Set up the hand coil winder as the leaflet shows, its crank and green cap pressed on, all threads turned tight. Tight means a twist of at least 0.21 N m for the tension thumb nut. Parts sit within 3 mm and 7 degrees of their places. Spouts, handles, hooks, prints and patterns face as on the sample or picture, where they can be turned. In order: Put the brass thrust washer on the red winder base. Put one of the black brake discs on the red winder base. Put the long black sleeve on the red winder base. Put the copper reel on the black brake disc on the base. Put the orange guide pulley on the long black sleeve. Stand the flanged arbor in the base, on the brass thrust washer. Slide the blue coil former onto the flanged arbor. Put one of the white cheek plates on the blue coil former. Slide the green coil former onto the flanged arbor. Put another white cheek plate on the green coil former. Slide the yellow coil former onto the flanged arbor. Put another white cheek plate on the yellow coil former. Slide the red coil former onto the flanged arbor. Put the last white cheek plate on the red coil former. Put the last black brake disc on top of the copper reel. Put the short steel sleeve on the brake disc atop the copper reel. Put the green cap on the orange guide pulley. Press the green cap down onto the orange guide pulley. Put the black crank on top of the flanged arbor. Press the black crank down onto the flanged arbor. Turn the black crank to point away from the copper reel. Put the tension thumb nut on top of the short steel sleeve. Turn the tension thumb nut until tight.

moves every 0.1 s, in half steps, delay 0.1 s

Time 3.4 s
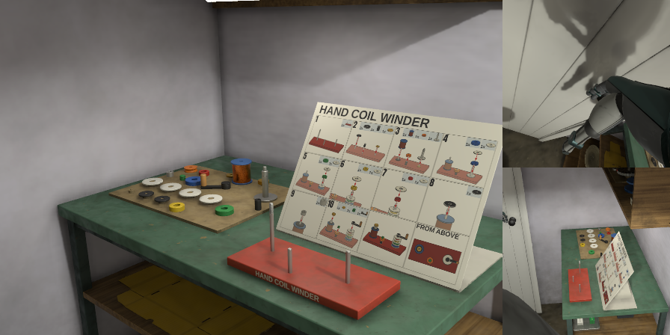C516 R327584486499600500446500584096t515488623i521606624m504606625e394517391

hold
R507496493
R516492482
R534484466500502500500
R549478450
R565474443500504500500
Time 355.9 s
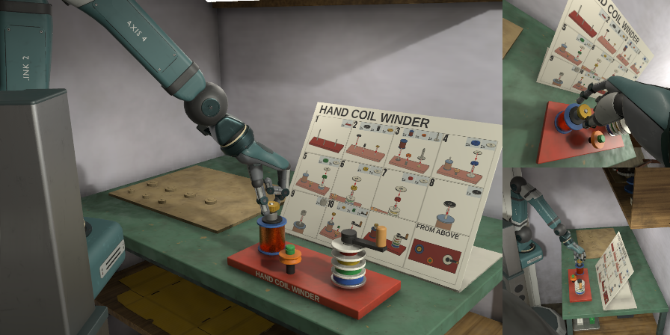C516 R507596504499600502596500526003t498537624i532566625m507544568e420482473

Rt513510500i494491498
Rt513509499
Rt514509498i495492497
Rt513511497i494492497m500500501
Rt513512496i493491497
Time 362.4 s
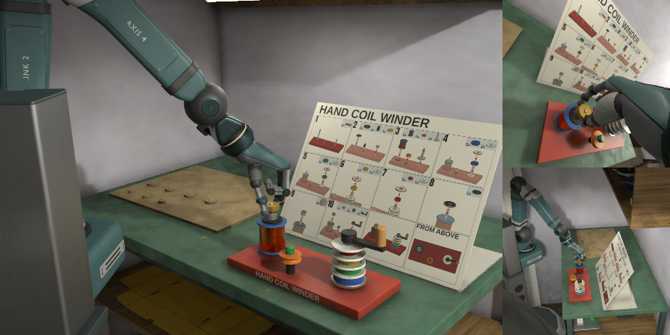C516 R508596504499600502596500526003t502536625i528564625m507544570e420482473

Rt511511498
hold
Rt508515497i497489497
Rt504511498i499493498
Rt498503499i503500500
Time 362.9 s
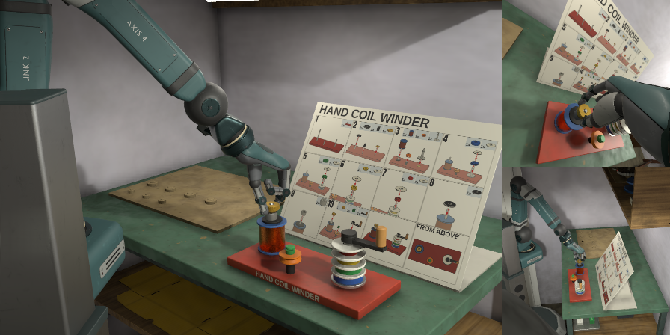C516 R508596504499600502596500526004t503535625i527565625m507544570e420482473

Rt495499499i504504500
Rt498497499i501506500
Rt504495500i495508500
Rt512494500i489507500
Rt514495500i487505500
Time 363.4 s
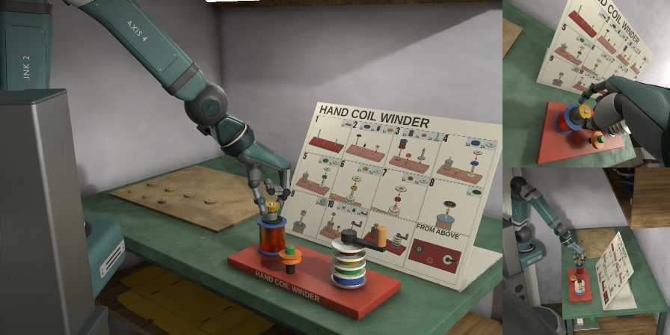C516 R508596504499600502596500526011t502532624i527572625m507544570e420482473

Rt499500500i501499500
Rt502495500i497497500m500500503
Rt505494500i497496500m500500504
Rt508497500i494501500
Rt505506500i497498500
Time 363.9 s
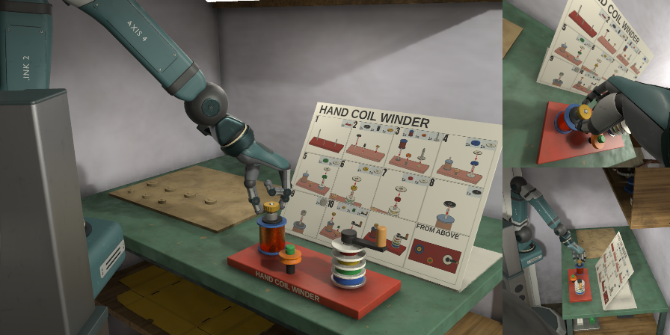C516 R508596504499600502596500526018t513525624i517572625m507544573e420482473

Rt501505500i498497500
Rt500505500i499496500
Rt500504500i500501500
Rt500501500i500498500
Rt500504498i501494499m500500499
Rt500508497i501489498m500500497
Rt501511497i502487497
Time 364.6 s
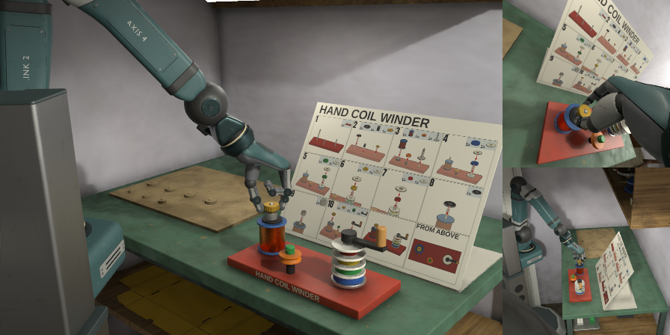C516 R508596504499600502596500526012t515530624i515571625m507544573e420482473

Ri501488497m500500497
Rt501511497m500500497
Ri501488497m500500497
Rm500500497
Rm500500497
Rm500500497
Rm500500497
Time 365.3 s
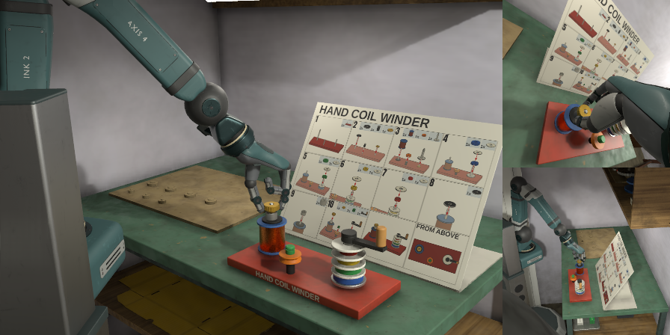C516 R508596504499600502596500526011t516531624i515570625m507544567e420482473

hold
Rt500511497m500501498
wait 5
Rt501512497m500500501
Rt500499500i500501500m500500502
Rt499495500i500505500m500500503
Rt495496500i505504500
